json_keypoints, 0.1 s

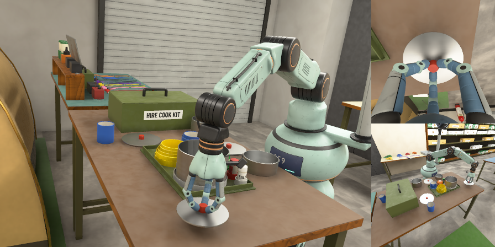R 643 119 64, 0 0 -100, 83 56 0, 18, tips 0 -17 145, 15 8 145, -14 9 146. Base. Camera 1192 612 490, -65 -70 -28, -75 66 9
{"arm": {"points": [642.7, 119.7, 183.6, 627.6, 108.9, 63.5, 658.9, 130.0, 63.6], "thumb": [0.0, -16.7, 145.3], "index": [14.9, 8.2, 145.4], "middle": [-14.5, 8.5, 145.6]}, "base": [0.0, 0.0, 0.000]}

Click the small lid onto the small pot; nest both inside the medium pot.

{"arm": {"points": [601.3, 129.5, 201.6, 591.6, 123.9, 81.6, 611.8, 134.6, 81.6], "thumb": [0.0, -4.4, 138.8], "index": [-0.9, -0.6, 136.0], "middle": [1.3, -0.9, 136.0]}, "base": [0.1, 0.0, 0.000]}
